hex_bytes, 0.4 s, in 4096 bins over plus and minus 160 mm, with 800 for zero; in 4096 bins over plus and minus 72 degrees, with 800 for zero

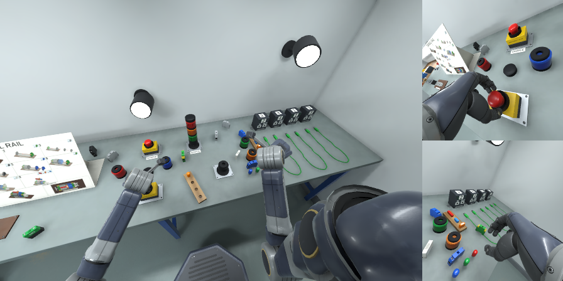R 271 505 394, 7 94 34, 78 -26 57, 28, tips 15 26 124, 24 68 125, 7 69 125, -10 40 66, -21 39 59. L -310 622 289, 0 100 0, 81 0 -58, 44, tips 15 -17 124, 24 -76 126, 6 -76 126, -10 -40 66, -21 -39 60. Base. Camera 1517, 0 73 68, 100 0 0

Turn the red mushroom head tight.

800800800800800800B6E8008008008008008008008008008008008008008008008028078108008008008E77FE7DC7FF80081C7FE800827800800800800800800800800800800
